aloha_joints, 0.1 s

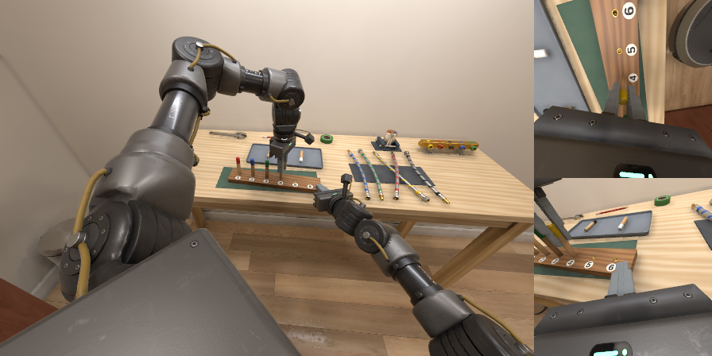R joints 60 -21 -80 49 -10 -14 -122, 593 354 33, 45 83 -33, 88 -47 0, 0. L joints 119 51 -134 88 -70 19 -127, 530 485 75, 0 0 -100, -94 -34 0, 13. Torso joints 649. Camera 103 64 535, 49 58 -65, 76 -64 0
[2.078, 0.885, -2.338, 1.528, -1.222, 0.332, -2.215, 0.12, 1.047, -0.365, -1.393, 0.849, -0.168, -0.241, -2.130, 0.00, 0.649]

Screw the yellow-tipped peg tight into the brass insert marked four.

[2.093, 0.872, -2.379, 1.526, -1.193, 0.348, -2.707, 0.08, 1.048, -0.372, -1.395, 0.828, -0.182, -0.238, -2.127, 0.00, 0.649]
